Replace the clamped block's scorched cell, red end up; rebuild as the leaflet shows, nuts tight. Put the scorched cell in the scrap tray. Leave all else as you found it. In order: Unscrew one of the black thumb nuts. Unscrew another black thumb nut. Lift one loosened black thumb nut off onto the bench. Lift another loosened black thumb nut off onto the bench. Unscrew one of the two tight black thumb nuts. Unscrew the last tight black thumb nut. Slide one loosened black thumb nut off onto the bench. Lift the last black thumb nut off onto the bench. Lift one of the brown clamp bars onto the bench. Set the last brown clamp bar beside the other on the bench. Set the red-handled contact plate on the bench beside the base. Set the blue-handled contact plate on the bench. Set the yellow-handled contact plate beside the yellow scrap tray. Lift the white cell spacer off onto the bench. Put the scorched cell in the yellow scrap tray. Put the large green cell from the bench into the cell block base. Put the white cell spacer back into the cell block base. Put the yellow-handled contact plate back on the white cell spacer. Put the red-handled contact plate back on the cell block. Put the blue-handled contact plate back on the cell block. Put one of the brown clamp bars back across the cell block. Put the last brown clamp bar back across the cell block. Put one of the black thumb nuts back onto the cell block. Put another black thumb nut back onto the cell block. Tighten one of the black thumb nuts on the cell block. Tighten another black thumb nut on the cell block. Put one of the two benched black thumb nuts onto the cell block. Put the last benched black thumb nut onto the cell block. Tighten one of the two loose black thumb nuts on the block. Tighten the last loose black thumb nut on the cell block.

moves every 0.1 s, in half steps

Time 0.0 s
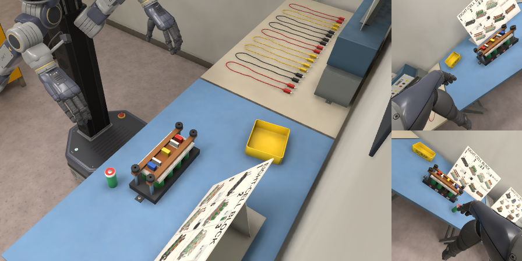C547 R418673430500600500580500441096t515488623i521606624m504606625r487607622l472604602e341674460 L479659501500600500419500559096t515512623i521394624m504394625r487393622l472396602e408661538

R499498504 L499498504
hold
Li501500500r500511501l500502501
Li502500500m501500500r500542494l502524507
Li502500500m502500500r502563467l506554496
R501498503 Lr503551448l507561468
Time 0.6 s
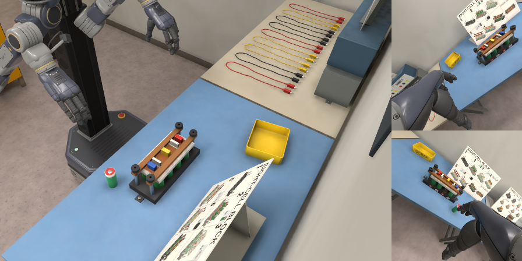C547 R418673430500600500580500441096t515488623i521606624m504606625r487607622l472604602e341674460 L479659501500600500419500559096t515512623i523395624m505394625r488450602l476438606e408661538

Lr502523457l505539455
L501500503l501510465
Ll500499484
Lr500500498
Lr500499496l501500497
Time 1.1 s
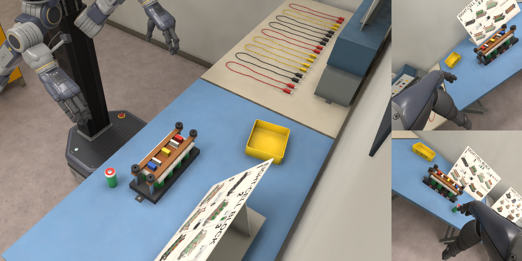C547 R418673430500600500580500441096t515488623i521606624m504606625r487607622l472604602e341674460 L479659501500600500419500559096t515512623i523394624m506394625r490460570l478461561e408661538

Ri501500500r500489501l500498501 Lr500500498
Ri502500500m501500500r500458494l502476507 Lr500500498
Ri502500500m502500500r502437467l506446496 Lr500500498
Rm502500500r503449447l507439468
Rr502477457l505461455
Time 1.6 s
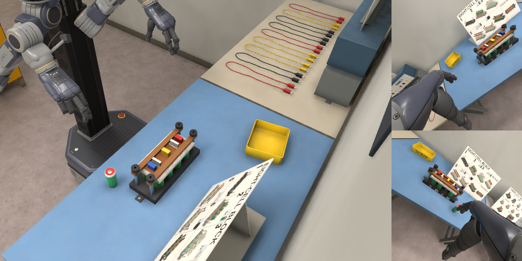C547 R418673430500600500580500441096t515488623i523606624m506606625r490540580l478541586e341674460 L479659501500600500419500559096t515512623i523394624m506394625r490460566l479461560e408661538

Rl501489465
Rr500500496l500500486
Rr500500498l501500496
R499496504r500500498l501500498 L499496504
R499486504r500500498l501500498e500488500 L499486504e500488500
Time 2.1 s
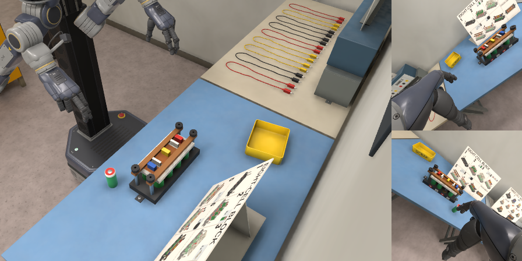C547 R418673430500600500580500441096t515488623i523606624m506606625r490539569l479538562e341674460 L479659501500600500419500559096t515512623i523394624m506394625r490460566l479461560e408661538

R499474502r500500498e500476500 L499474504e500476500
R499462502r500500498l500500499e500466500 L499464504e500466500
R500454504e501458498 L499456504e503458499
R500448504r500501499l500501499e501454496 L501448503e503452497
R499454502r500501499e501458498 L501454503e503456499
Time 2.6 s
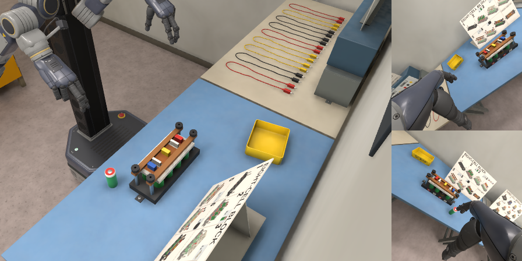C547 R418661430500600500580500441096t515488623i523606624m506606625r490540567l479539560e342664460 L479647501500600500420500559096t515512623i523394624m506394625r490460566l479461560e408650537

R499456502e501460498 L501456503e501458498
R499460504e500462500 L499460504e500462500
R499462504e499464502 L499464504e499464502
R499460502e499462502 L499462504e499462502
R501454503e501458498 L500456504e501458498
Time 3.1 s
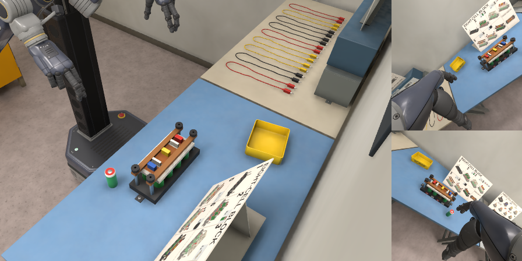C547 R418650429500600500580500441096t515488623i523606624m506606625r490540566l479539560e342653460 L479636501500600500419500559096t515512623i523394624m506394625r490460566l479461560e408639537

R500458504e501460498 L500458504e503460499
R499462504e499466502 L499462502e500464500
R499462504e501464503 L499462502e500464500
R499458504e500460500 L499460504e500460500
R500460504e500462500 L500460504e500462500
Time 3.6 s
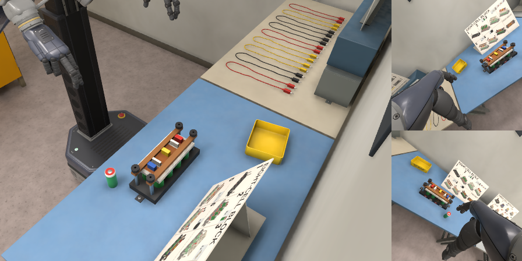C547 R418639430500600500580500441096t515488623i523606624m506606625r490540566l479539560e342642460 L479625501500600500419500559096t515512623i523394624m506394625r490460566l479461560e408628537

R501460503e500462500 L500460504e500462500
R501458503e500462500 L500460504e500460500
R499460504e499462502 L499462504e500462500
R499468504e498468506 L499468504e499468504
R499480504e498480506 L499480504e499478504
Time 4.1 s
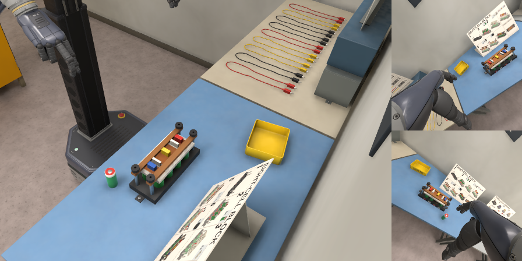C547 R418630430500600500580500441096t515488623i523606624m506606625r490540566l479539560e342631460 L479616501500600500419500559096t515512623i523394624m506394625r490460566l479461560e408618538

hold
hold
hold
hold
hold
hold
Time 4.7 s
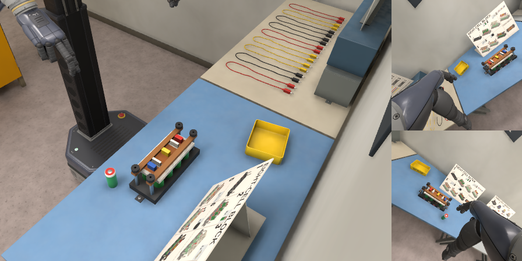C547 R418630430500600500580500441096t515488623i523606624m506606625r490540566l479539560e341630460 L479616501500600500419500559096t515512623i523394624m506394625r490460566l479461560e408617538

B504496500
B510489501
B516482502
B522475503
B527469503
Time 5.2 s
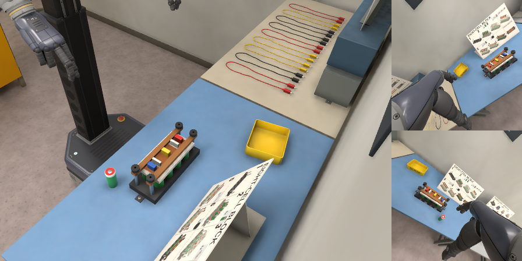C547 R419629421500600500581500441096t515488623i523606624m506606625r490540566l479539560e343630450 L480615492500600500419500559096t515512623i523394624m506394625r490460566l479461560e409617528

B532463504
B536459504
B540455504
B543452505
B544450505
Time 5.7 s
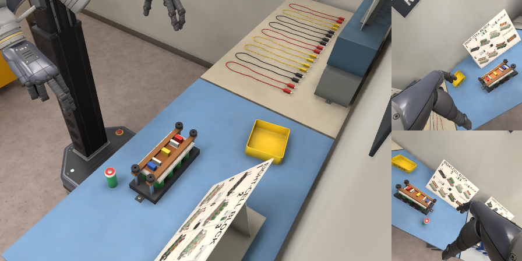C547 R425630390500600500582500442096t515488623i523606624m506606625r490540566l479539560e348630419 L484615462500600500418500558096t515512623i523394624m506394625r490460566l479461560e413617498

B545450505
B545450505
B543451505
B541453505
B539456505
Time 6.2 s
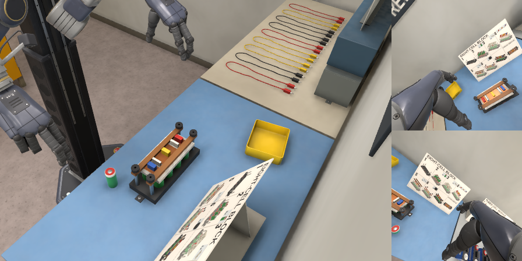C547 R431630357500600500583500444096t515488623i523606624m506606625r490540566l479539560e354630382 L489616430500600501417500556096t515512623i523394624m506394625r490460566l479461560e418617462

B535460504
B530466503
B525472503
B520477502
B514484502
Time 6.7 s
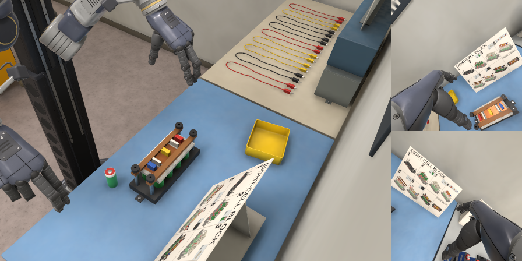C547 R437630331500600500583500445096t515488623i523606624m506606625r490540566l479539560e359630358 L494616405500600501416500555096t515512623i523394624m506394625r490460566l479461560e421617438

B508492501
hold
hold
hold
hold
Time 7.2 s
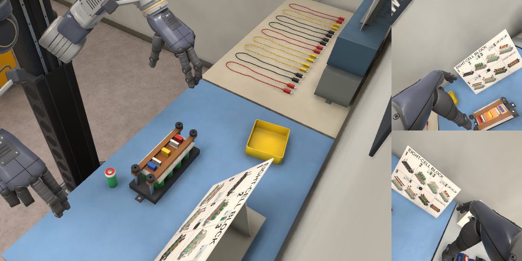C547 R437629329500600500584500445096t515488623i523606624m506606625r490540566l479539560e359630355 L494615403500600500416500555096t515512623i523394624m506394625r490460566l479461560e422617436

hold
hold
hold
hold
hold
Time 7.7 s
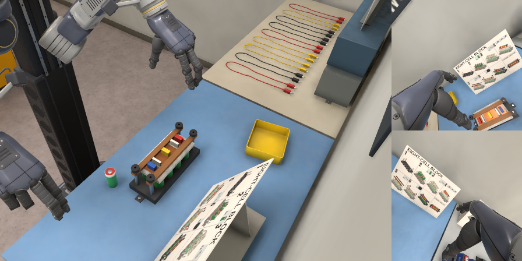C547 R437630328500600500584500445096t515488623i523606624m506606625r490540566l479539560e359630355 L495616402500600500416500555096t515512623i523394624m506394625r490460566l479461560e422617436

hold
hold
L503496499498500499500
L510490497495500496500e514504497
L516482497491502495500e521508495
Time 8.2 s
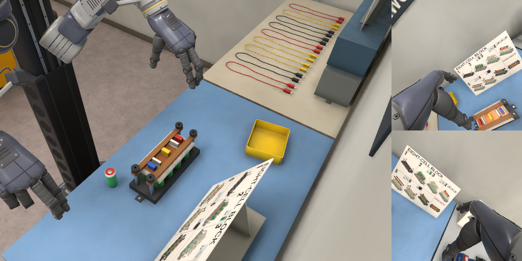C547 R437630328500600500584500445096t515488623i523606624m506606625r490540566l479539560e359630355 L495615402501600499416502555096t515512623i523394624m506394625r490460566l479461560e423617435

L520476497490502492500e530512494
L524468492487504489500e534512494
L529462490484504486500e541514494
L532456488482506485500e549516495
L531452486481508482500e559518496
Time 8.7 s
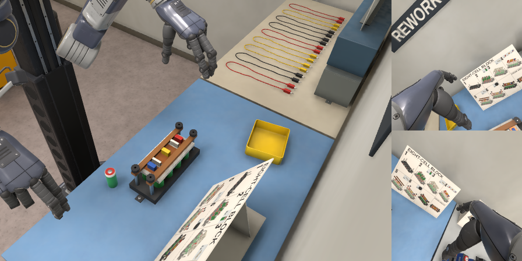C547 R437630328500600500584500445096t515488623i523606624m506606625r490540566l479539560e359630355 L502607398511599488419516556096t515512623i523394624m506394625r490460566l479461560e433621434

L531448486482512478500e565522499
L529448485483514477500e571524503
L525448484484516475500e576528509
L517454483486520474500e582528516
L509464482491522473500e588526522
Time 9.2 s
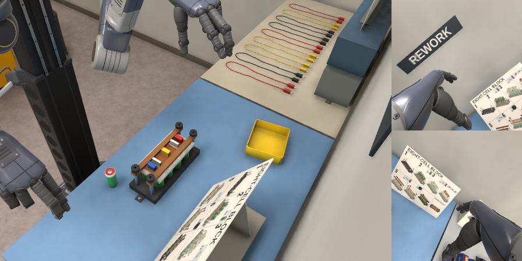C547 R437630328500600500584500445096t515488623i523606624m506606625r490540566l479539560e359630355 L511591391530590469436543563096t515512623i523394624m506394625r490460566l479461560e454627435

L504474482497526473500e588528528
L504482482502530471500e591524536
L506490485508532467500e593518543
L506504489515532465500e592516551
L505522491521534467500e590514561
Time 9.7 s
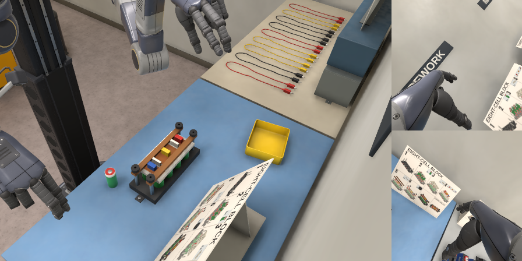C547 R437630328500600500584500445096t515488623i523606624m506606625r490540566l479539560e359630355 L513587386547581464470553579096t515512623i523394624m506394625r490460566l479461560e479633446

L504544495528536472500e587512569
L504564501531536475500e580512577
L507580509533536480500e574510583
L512590519535534485500e566506587
L517598530536534490500e558504590
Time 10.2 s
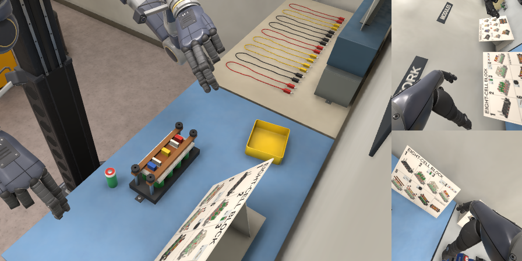C547 R437630328500600500584500445096t515488623i523606624m506606625r490540566l479539560e359630355 L515606387553580471509528595096t515512623i523394624m506394625r490460566l479461560e500636467

L517604540536532494500e551502592
L515608551536530501500e542502595
L512610558534528506500e531500593
L509610567530526511500e523500592
L504606574528524517500e516500589
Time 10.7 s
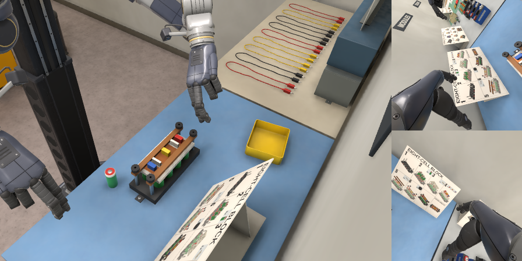C547 R437630328500600500584500445096t515488623i523606624m506606625r490540566l479539560e359630355 L519637401546587484536498593096t515512623i523394624m506394625r490460566l479461560e510636493

L497596576524520522500e509498584
L493588576519516524500e503498578
L489580575516514525500e498498574
L484570571514510525500e494496566
L482560566510508525500e491496559
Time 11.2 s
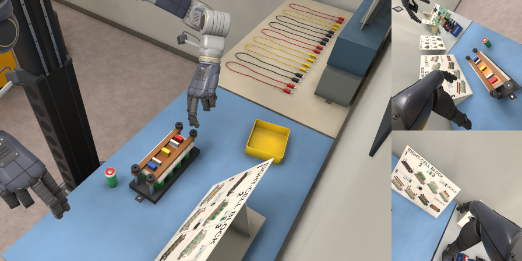C547 R437630328500600500584500445096t515488623i523606624m506606625r490540566l479539560e359630355 L516661421524597495551491585096t515512623i523394624m506394625r490460566l479461560e510636515

L480552559508506524500e489500552
L481542551507504522500e490498543
L481534544504502518500e490498537
L484526537503500516500e491498531
L487520529501500513500e494498521
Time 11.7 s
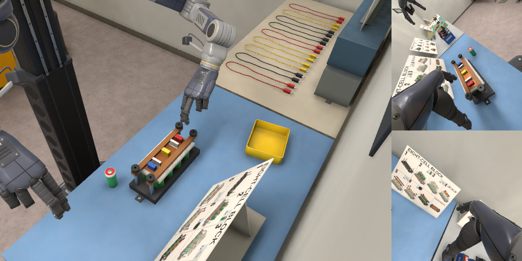C547 R437630328500600500584500445096t515488623i523606624m506606625r490540566l479539560e359630355 L510673434505600499555498583096t515512623i523394624m506394625r490460566l479461560e507636527

L490512522500500511500e495498513
L493506512502500507500e497500507
L495504507e500498500
hold
hold
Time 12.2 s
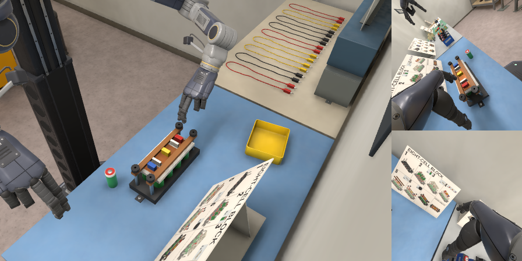C547 R437630328500600500584500445096t515488623i523606624m506606625r490540566l479539560e359630355 L509675437500600500556500583096t515512623i523394624m506394625r490460566l479461560e506636530

L499498502
hold
hold
L499496504
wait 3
R502502505500498500500
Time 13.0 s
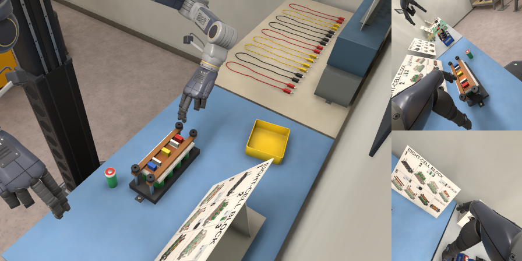C547 R437630328500600500584500445096t515488623i523606624m506606625r490540566l479539560e359630355 L509674437500600500556500583096t515512623i523394624m506394625r490460566l479461560e506636530

R511512511501488503500
R528526523500472506500
R544542538501456509500e522506493 L499500502
R555558553502442511500e527506491
R563568566500430511500e535510492
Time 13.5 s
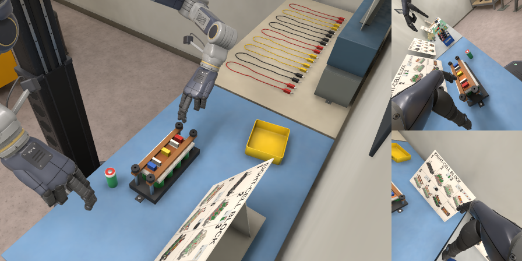C547 R446639336493600500596507475096t515488623i523606624m506606625r490540566l479539560e364632354 L509675437500600500556500583096t515512623i523394624m506394625r490460566l479461560e506636530

R567576578502420507500e541514494
R564580590503416503500e543514495
R557582598504416500500e544514495
R550578600506420496500e544514497
R541572596507428492500e542514501
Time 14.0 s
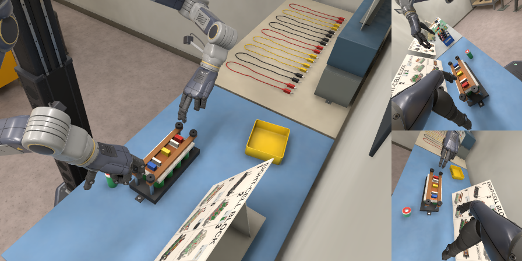C547 R464661360491600496586510550096t515488623i523606624m506606625r490540566l479539560e376635352 L509675437500600500556500583096t515512623i523394624m506394625r490460566l479461560e506636530

R531564588508436490500e537514503
R521552576508448490500e531512503
R512538560505462491500e523508502
R507524539504476495500e515504501
R502510518503488497500e508502501
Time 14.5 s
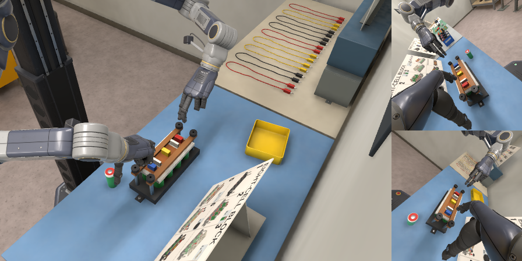C547 R470674378499600500557501582096t515488623i523606624m506606625r490540566l479539560e383638353 L509674437500600500556500583096t515512623i523394624m506394625r490460566l479461560e506636530

R498502506
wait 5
R497498501
hold
hold
R501500503500518500500t500504501i500493501m500496500 L498500499500514500500t500496501i500507501m500504500
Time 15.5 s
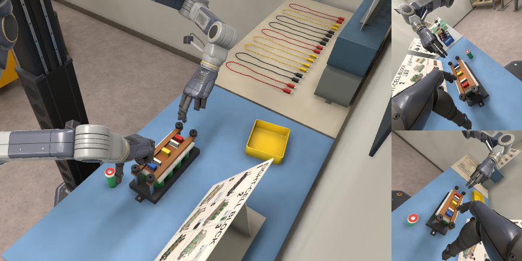C547 R470675379500600500555500583096t515488623i523606624m506606625r490540566l479539560e383638353 L509675437500600500556500583096t515512623i523394624m506394625r490460566l479461560e506636530

R503502503500538500500t500512501i500485501m500488500 L499502497500530500500t500488501i500515501m500512500
R504502506498550499500i501486501m500488500 L498502493498540499500i501514501m500512500
R505504504498556499500t500513500i501489500m500488500 L498504493500548500500t500487500i501511500m500512500
R507504505500560500500t500512500i500489500m500488500e475518516 L500504494500552500500t500488500i500511500m500512500
R507504505500560500500t500513500i500489500m500488500e481518516 L500502494500552500500t500487500i500511500m500512500
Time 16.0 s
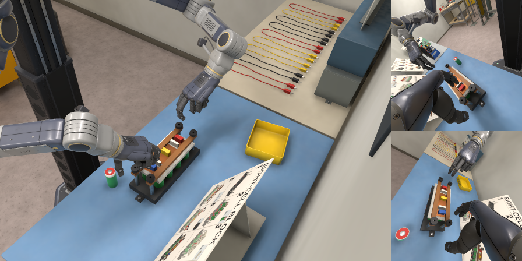C547 R472676380500600500587500549068t515505624i524586626m506589625r490540566l479539560e376643357 L509676436500600500583500555068t515495624i524414626m506411625r490460566l479461560e511633520

R507502505500560500500t500513500i500489500m500488500e489522519 L500504494500550500500t500487500i500511500m500512500
R506502507501560498500t500511500i500488500m500488500e498528523 L500504494500550500500t500488500i500512500m500512500
R506504507500560500500t500510500i500495500m500488500 L498504493500552500500t500490500i500505500m500512500
R507504505500560500500t500507500i500495500m500495500 L498504493501552498500t500493500i500505500m500505500e513476443
R507504505498560499500t500502500m500496500 L500504494501550498500t500498500m500504500
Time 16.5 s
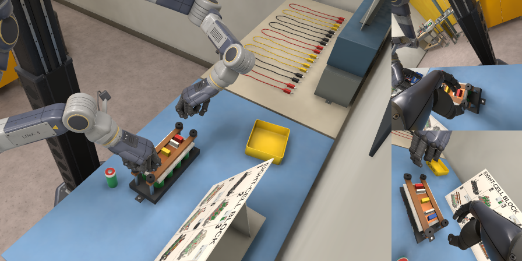C547 R474677380500600501600500494035t515521624i524572626m506572625r490540566l479539560e376651363 L509677433500600500600500509036t515478624i524428626m506428625r490460566l479461560e516627505

R506504507498560499500t500499500i500499500m500499500 L500504494500550500500t500502500i500502500m500501500
R507504505500558500500t500503499i500497499m500496499r500500499l500500499 L500504496500550500500t500497499i500503499m500504499r500500499l500500499
R507504505499558502500t500502500i500499500m500499500l500500499 L500504496500548500500t500498500i500501500m500501500r501500500l500500499e502476449
R507506505497556501500t500504499i500497499m500498499 L500506494500548500500t500496499i500503499m500502499r500500499e502466449
R507506505498554499500t500508499i499496499m500496499r500501498l500500498 L500506494500546500500t500492499i499504499m500504499r500499498l500500498e501462451
